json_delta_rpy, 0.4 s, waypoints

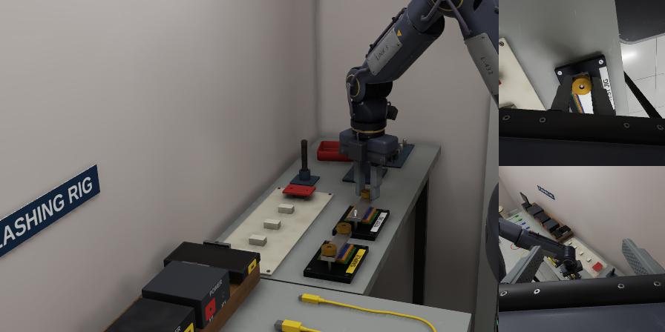R 326 -115 583, 59 70 -41, 77 -64 1, 110. L 406 100 51, 0 1 -100, -93 36 0, 25. Camera 69 1428 619, 38 -86 -35, -92 -39 -5

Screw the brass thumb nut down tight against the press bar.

{"right": {"position": {"x": -0.1, "y": -0.3, "z": 0.0}}, "left": {"position": {"x": -0.2, "y": -0.1, "z": 0.3}, "rotation": {"roll": 0.0, "pitch": 0.0, "yaw": -53.9}, "grip": 0.15}}
